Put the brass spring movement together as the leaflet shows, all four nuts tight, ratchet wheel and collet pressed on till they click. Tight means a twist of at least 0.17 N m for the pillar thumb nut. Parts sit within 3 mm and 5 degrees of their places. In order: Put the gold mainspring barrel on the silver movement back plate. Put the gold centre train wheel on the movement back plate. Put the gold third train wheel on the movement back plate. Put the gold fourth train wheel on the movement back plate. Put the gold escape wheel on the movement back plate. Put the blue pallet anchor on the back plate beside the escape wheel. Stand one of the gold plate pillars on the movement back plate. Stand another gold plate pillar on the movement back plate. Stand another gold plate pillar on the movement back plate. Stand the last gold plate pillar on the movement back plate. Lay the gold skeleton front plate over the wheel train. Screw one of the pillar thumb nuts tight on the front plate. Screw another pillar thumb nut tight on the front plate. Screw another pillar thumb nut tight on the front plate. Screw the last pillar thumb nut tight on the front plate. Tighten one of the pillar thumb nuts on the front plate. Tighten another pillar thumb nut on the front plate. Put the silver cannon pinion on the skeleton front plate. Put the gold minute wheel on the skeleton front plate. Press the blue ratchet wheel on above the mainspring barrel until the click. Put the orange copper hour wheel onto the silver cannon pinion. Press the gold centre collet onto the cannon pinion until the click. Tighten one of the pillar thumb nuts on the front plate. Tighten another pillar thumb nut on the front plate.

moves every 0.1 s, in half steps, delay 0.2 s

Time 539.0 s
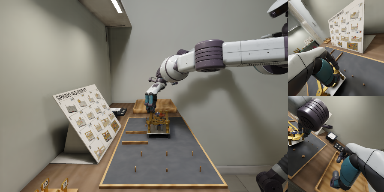C509 R544534577500600500400500494018t524531633i526585635m509554593e675483628 L508561505494599489549512586013t523460652i531423655m505429653e564490429

Lt500501500i499500500m500499500
Lt500503500i499498499m500496500
Lt499507500i499494499m501489501
Lt498509500i499491499m501484501
Lt498505500i500494500m501484501
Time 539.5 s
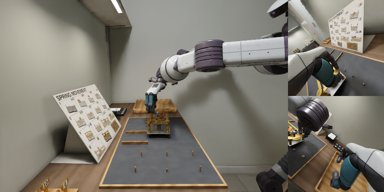C509 R544534577500600500400500494018t524531633i526585635m509554593e675483628 L508561505494599489550512586019t524463652i530420655m506427653e564490429

Lt498502501i501499501m500488501
Lm499498501
Li500502500m499504500
Lm499506500
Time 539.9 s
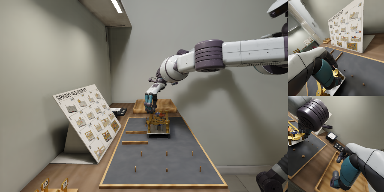C509 R544534577500600500400500494018t524531633i526585635m509554593e675483628 L508561505494599489550512586038t522469653i530413655m506409654e564490429

Lm500505500
Lm500504500
hold
hold
